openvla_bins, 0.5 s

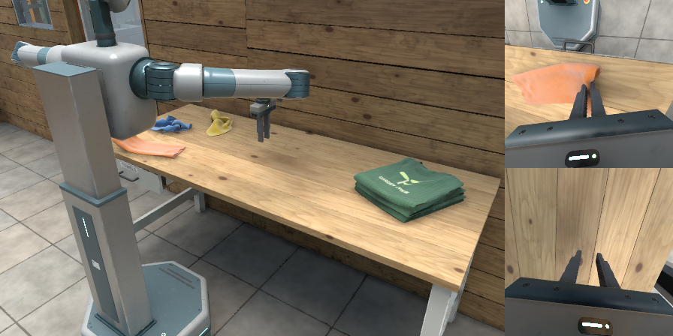R 51 -137 1785, 3 88 47, -59 40 -70, 36. L -650 -159 2019, 29 89 35, -88 11 47, 9. Base. Camera 1648, -3 -88 -47

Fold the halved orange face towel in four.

128 128 128 128 128 128 72 84 119 166 131 141 141 10 128 128 128
